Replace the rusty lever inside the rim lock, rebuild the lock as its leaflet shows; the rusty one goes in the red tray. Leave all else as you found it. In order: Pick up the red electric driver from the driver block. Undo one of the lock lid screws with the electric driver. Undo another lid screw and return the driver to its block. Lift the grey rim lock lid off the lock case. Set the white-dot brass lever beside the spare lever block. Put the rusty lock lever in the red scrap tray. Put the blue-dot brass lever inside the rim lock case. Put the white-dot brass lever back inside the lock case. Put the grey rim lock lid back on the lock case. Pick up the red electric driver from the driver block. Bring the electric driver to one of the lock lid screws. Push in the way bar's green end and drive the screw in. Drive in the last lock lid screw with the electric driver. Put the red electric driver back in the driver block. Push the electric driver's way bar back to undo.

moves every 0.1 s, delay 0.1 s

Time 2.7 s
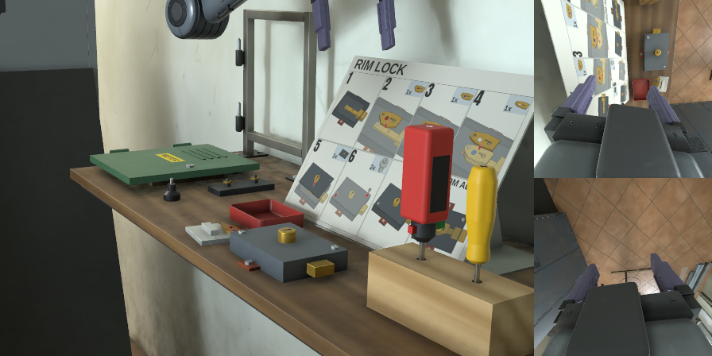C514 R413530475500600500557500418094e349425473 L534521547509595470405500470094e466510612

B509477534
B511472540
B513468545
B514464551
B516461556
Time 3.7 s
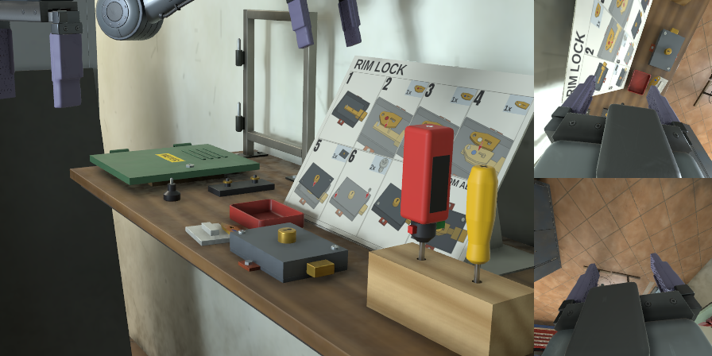C514 R443530450500600500586500449094e385425423 L524521565520595477425500434094e435510597

B524446578
B524444580
B524443581
B524443582
B525443583
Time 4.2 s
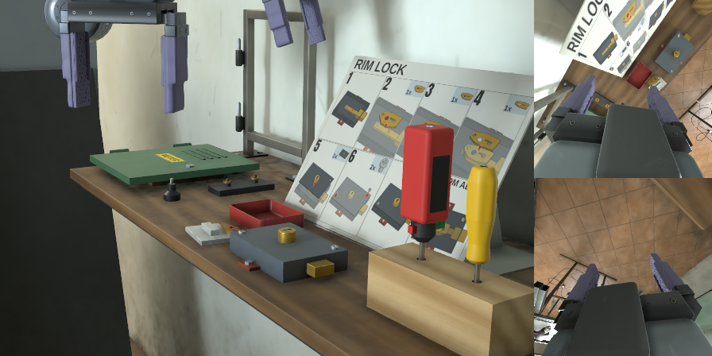C514 R470530441500600500597500478094e424425397 L512521575526595484449500414094e418510578

L501500500 B525443582
B524444581
B524445580
B523446578
B522448575
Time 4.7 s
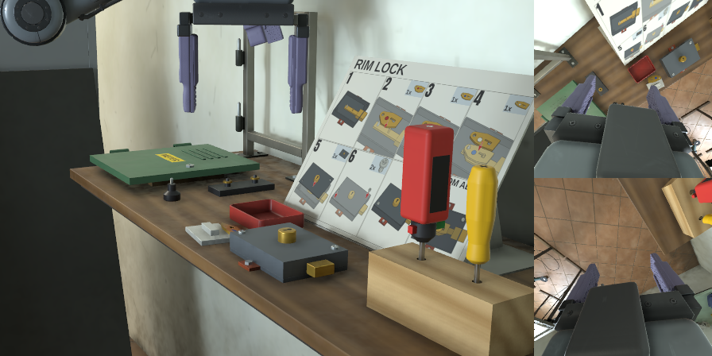C514 R500530440500600500600500509094e469425384 L498521581530595493479500402094e407510555

B521450572
B520453569
B519455565
B517458560
B516461555
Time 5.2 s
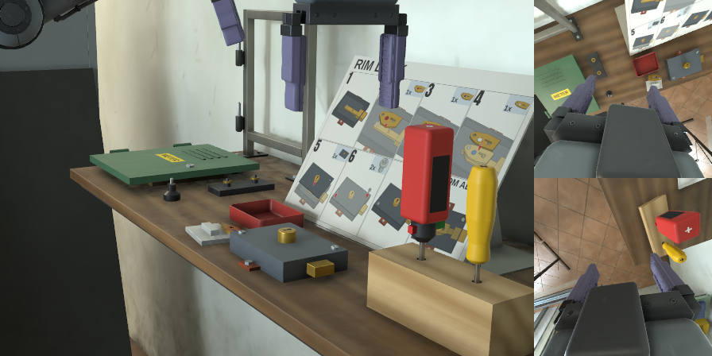C514 R524530447500600500594500534094e508425385 L485521582531595501505500400094e404510534

B514465550
B512469544
B510473539
B509477533
B507482526
